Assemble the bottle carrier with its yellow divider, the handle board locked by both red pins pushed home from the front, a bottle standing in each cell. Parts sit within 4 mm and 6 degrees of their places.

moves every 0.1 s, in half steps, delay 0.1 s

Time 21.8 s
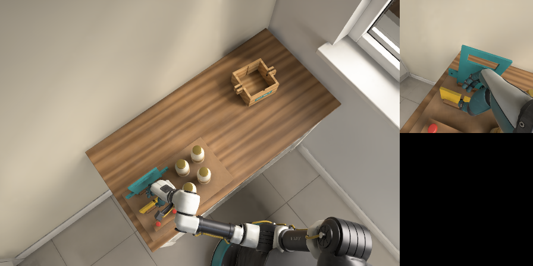C572 R451821285465590475440499580025t515526625i524567626m506566626r490541566l478539560e557787247

R501514496t500505500i500493500m500494500
Rt500505500i500493500m500494500
R502498498t500505500i500493500m500494500
Rt500505500i500493499m500494499
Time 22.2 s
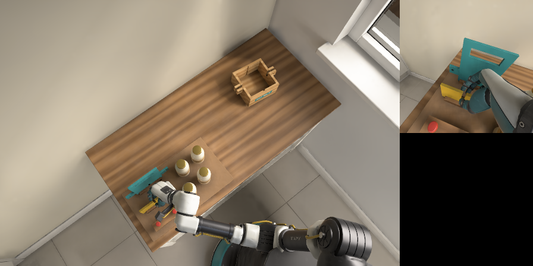C572 R451824285466591475440499580012t515532625i524559626m506559626r490541566l478539560e557787247

Rt500505500i500493499m500494499
Rt500505500m500494500
R500496498t500506498i499498499m500498499l500500499
Rt501515494i498494497m500495496r500500497l501500497
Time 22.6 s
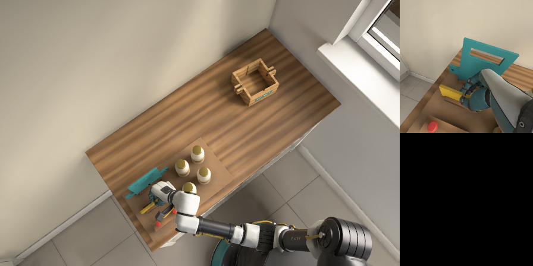C572 R451824285466591475440499580004t515535625i524553626m506554626r490541566l478539560e557787247

Rt502524490i497490496m499491494
Rt502525489i497488495m499489493r500500497
Ri497487495m499488494r500500497l501500497
Rr500500497
